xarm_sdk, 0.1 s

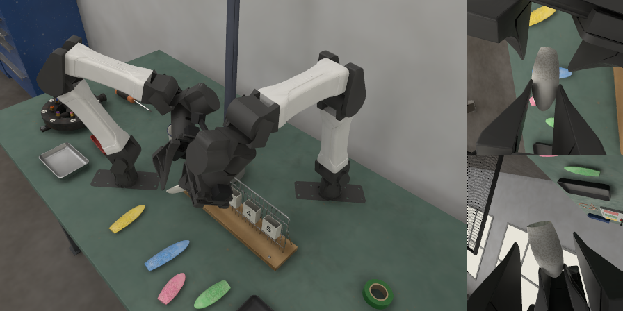R 229 -102 1021, 92 17 -36, -34 80 -49, 64. L 249 -69 1060, -3 -53 -85, -40 78 -48, 30. Camera 774 58 1633, -73 -4 -68, -7 100 1
right.set_servo_cartesian([229.2, -101.5, 1021.3, -126.5, 52.3, -110.0])
right.set_gripper_position(730)
left.set_servo_cartesian([249.5, -68.6, 1060.3, -150.5, -13.6, -160.3])
left.set_gripper_position(340)

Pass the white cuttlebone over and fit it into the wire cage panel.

right.set_servo_cartesian([226.1, -99.0, 1022.2, -126.8, 52.4, -109.5])
left.set_gripper_position(324)
